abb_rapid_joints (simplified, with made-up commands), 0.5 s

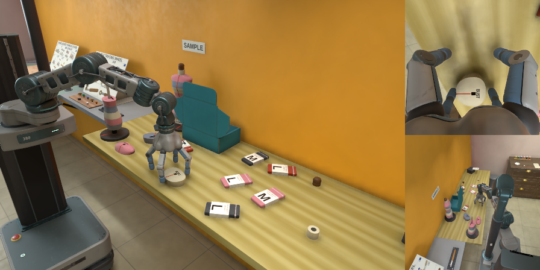R joints -23 -11 62 57 0 61 0, 643 352 27, 0 0 -100, 83 56 0, 122, tips 0 -71 158, 71 0 158, 0 71 158, -71 0 158. Torso joints 576. Base. Camera 1449 -173 634, -68 59 -44, 66 75 -1
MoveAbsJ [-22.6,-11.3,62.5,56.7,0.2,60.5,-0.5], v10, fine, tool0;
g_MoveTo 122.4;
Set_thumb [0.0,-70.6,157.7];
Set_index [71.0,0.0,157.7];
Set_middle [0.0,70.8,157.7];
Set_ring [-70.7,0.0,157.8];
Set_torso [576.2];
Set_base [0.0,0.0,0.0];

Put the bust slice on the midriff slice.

MoveAbsJ [-22.6,-11.3,62.8,56.8,0.2,60.1,-0.4], v10, fine, tool0;
g_MoveTo 72.4;
Set_thumb [0.0,-43.9,155.2];
Set_index [35.3,0.0,153.3];
Set_middle [0.0,35.1,153.2];
Set_ring [-35.3,0.0,153.3];
